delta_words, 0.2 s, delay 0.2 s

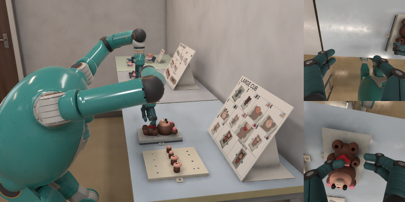R -19 537 1259, 1 100 0, -34 0 94, 40, tips 0 -29 128, 12 28 130, -12 28 131. L -66 402 1487, 1 100 0, 14 0 -99, 94, tips 0 56 146, 12 -55 147, -12 -55 147. Base. Camera 596, -1 32 95, 100 2 0

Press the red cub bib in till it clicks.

R right 1 down 16 near 2 tipaway 0 open 1t500499501i500500500m500499500 L right 0 open 1t500501500i500500500m500500500 B500500500
